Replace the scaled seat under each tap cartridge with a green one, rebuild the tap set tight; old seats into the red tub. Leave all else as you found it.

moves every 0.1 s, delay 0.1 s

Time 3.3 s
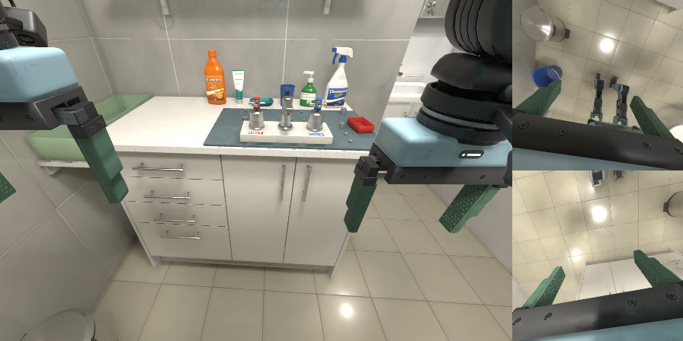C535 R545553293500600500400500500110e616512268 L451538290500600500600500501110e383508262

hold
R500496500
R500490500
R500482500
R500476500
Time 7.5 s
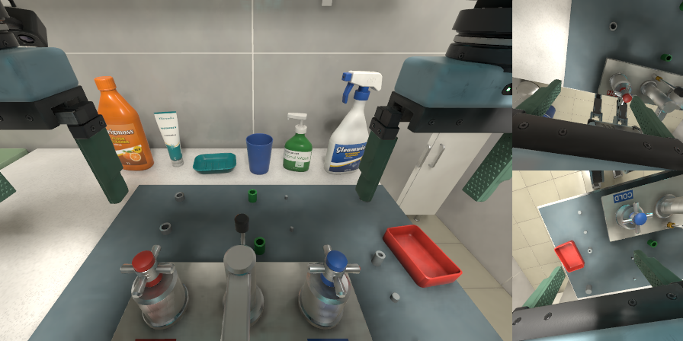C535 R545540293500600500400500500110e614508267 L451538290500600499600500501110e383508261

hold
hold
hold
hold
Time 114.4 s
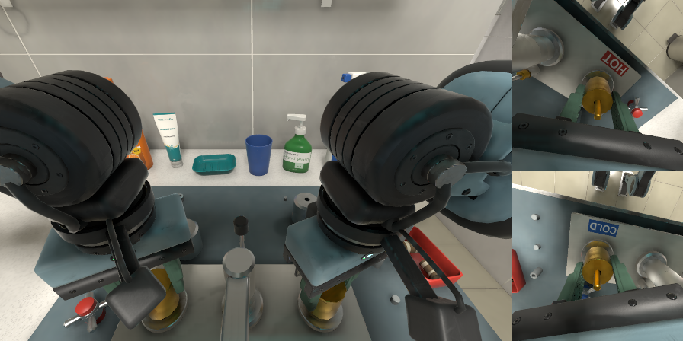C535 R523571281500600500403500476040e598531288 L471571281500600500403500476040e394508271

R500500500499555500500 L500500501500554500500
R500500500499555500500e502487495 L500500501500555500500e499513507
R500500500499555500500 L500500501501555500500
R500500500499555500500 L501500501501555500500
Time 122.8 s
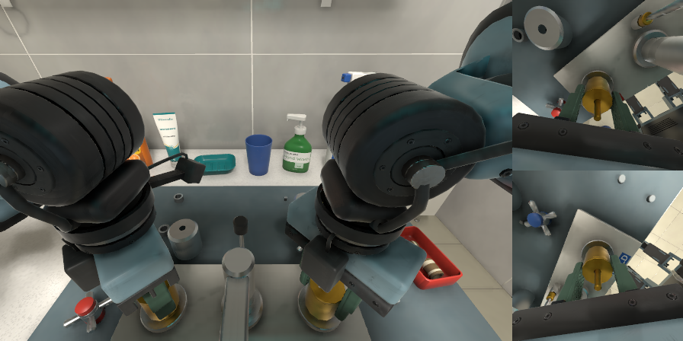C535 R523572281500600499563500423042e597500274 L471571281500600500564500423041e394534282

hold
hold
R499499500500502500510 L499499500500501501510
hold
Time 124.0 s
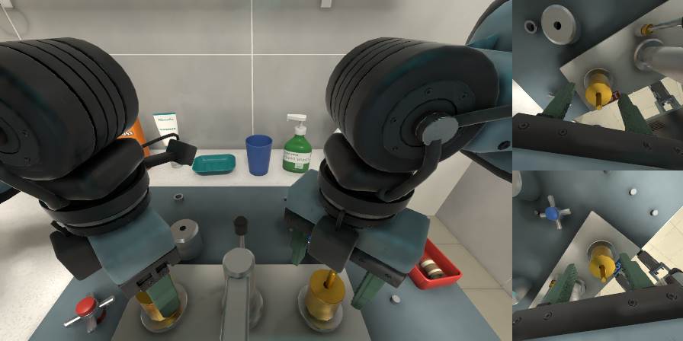C535 R523566287500600500580500441069e599508278 L471565283500600500578500437068e394526280

R504504542500484500500 L499500524500486500500
R504506544500483500500 L498504529500486500500
R504506544500483500500 L498507531500487500500
R504506544501483500500 L499508532500487499500
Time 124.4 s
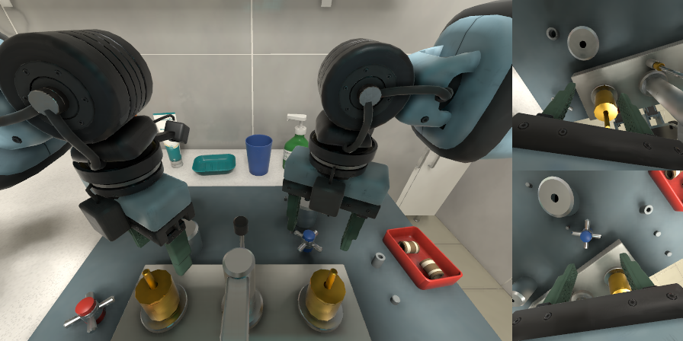C535 R525568306500600499593500463069e598515283 L470566295500600500589500455068e395528281

R505506543501483500500 L499509530500487500500e503504503
R504506542501484500500e489508508 L498509527501486500500e503501502
R503505537501484500500e488503506 L499507523501486500500e503501503
R502504527501483500500e490502505 L499505517500487500500
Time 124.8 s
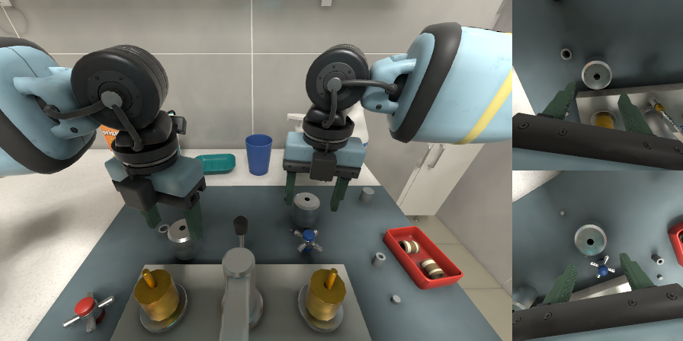C535 R527570324500600500599500487069e593519286 L469570307500600500597500475068e397529282

R502503517500486500500 L499504511500489500500
R501501508500493500500
hold
hold
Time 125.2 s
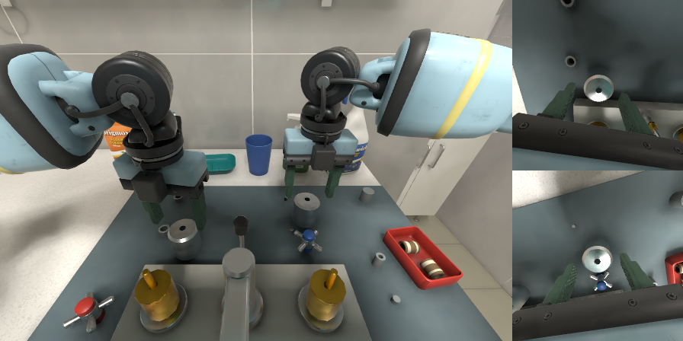C535 R527571329500600499600500500069e591520287 L469571310500600500599500484068e397529283

hold
R500500500
R500501500 L501501500
R500507500 L501508500
R500515499 L501515500
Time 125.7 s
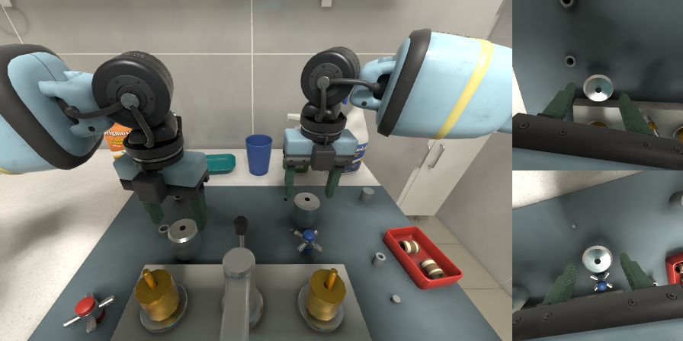C535 R527572329500600500600500500069e592521288 L469572310500600500599500484068e397530283

R500518500 L501518500
R499516500 L501517500
R500511500 L500513500
R500508500 L500508500
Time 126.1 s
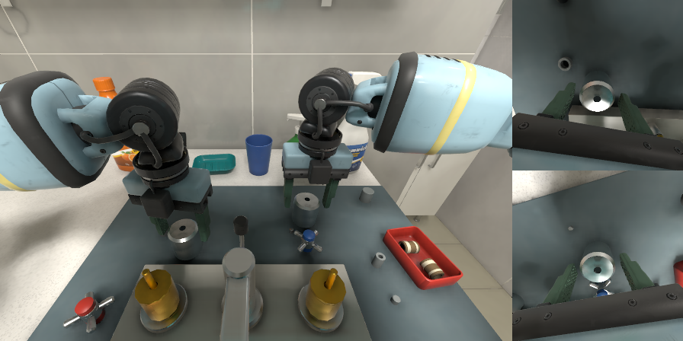C535 R527579328500600500600500500069e592524288 L469579310500600500599500484068e397534283

L500504500
hold
hold
R500500499500500500473 L500500500500500500473
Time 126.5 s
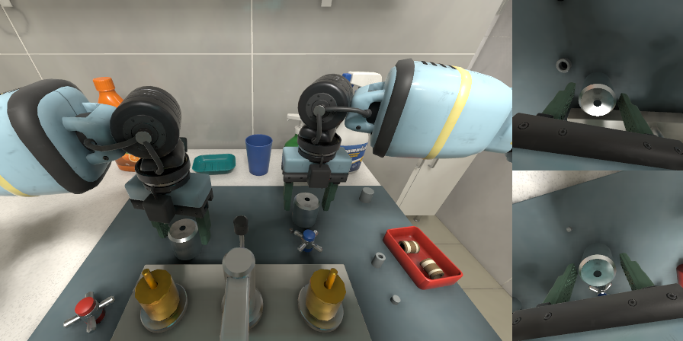C535 R527580328500600500600500500069e592524288 L469580310500600500599500484068e397534284

hold
hold
hold
R500499500500499500490 L500499500500500500490
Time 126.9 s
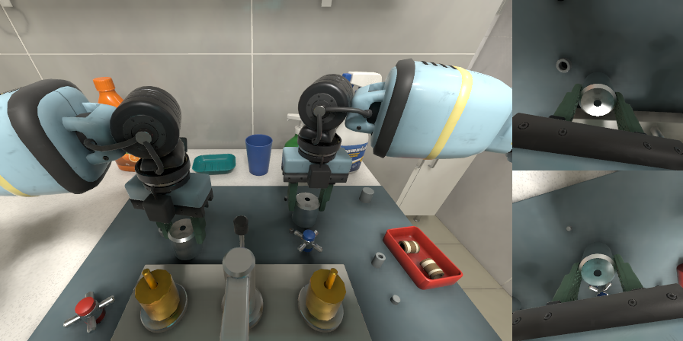C535 R527580328500600500600500500051e592524288 L469580310500600500599500484050e397534284

R500492498500494500490 L500493500500500500490
R499483495500489500500 L500485499
R498474485500486500500 L500475497
R498469474500485500500 L500467495e503480497
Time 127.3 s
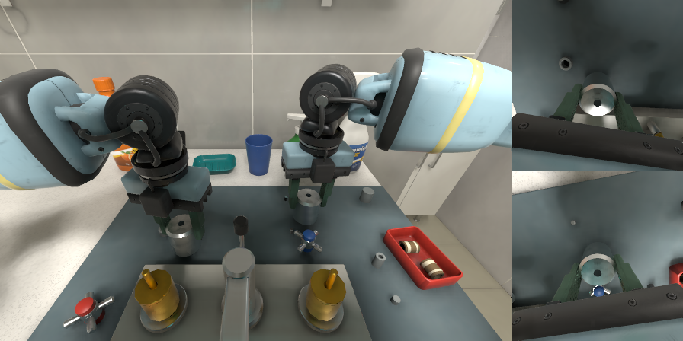C535 R527574325500600500599500514051e593522287 L469574309500600500599500484050e397531283

R498467467500485500500 L501463490
R498468464500485500500 L501463484
R497470463500486500500 L500466479e498479492
R496471462500486500500 L500468474e498472488
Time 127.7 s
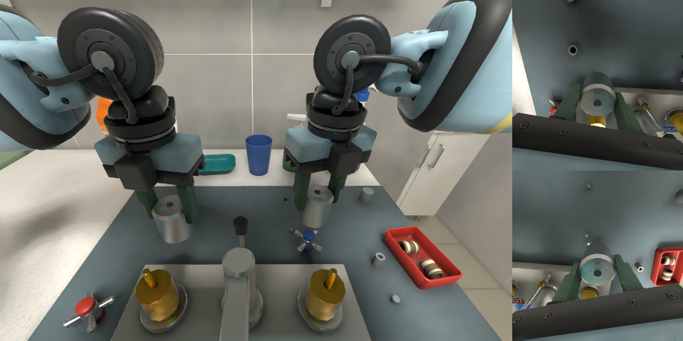C535 R526560310500600500593500536051e597515283 L470558303500600500599500484050e397522281

R496472461500485500500e504483490 L501472470500500500500e497473487
R496474459499485500500e503484490 L501477467e497480489
R497479458499486500500e503487491 L501484466e496487491
R497485459500486500500e502490493 L501492467e497491493
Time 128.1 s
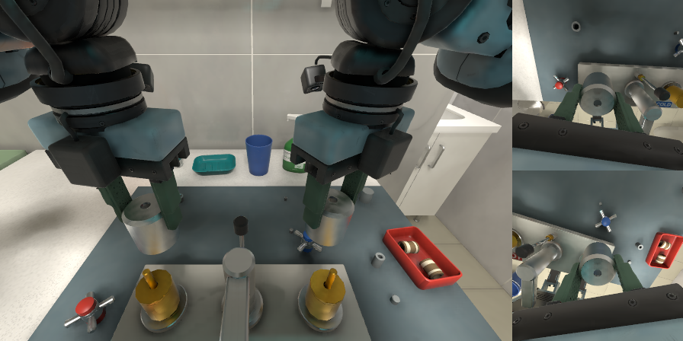C535 R524550294500600500584500554051e598509280 L470549291500600500599500484050e396514277

R497498468500485500500e501496497 L501503476e496497496
R498511479499486500500 L500514486
R498519491499492500500 L500519494
R499521498 L500517499
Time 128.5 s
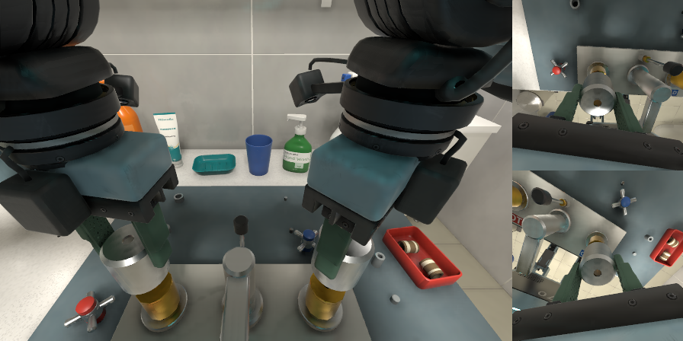C535 R523552282500600500571500570051e599509279 L470552281500600500599500484050e394513275

R500514500 L500510500
L500503500
R500500500
hold
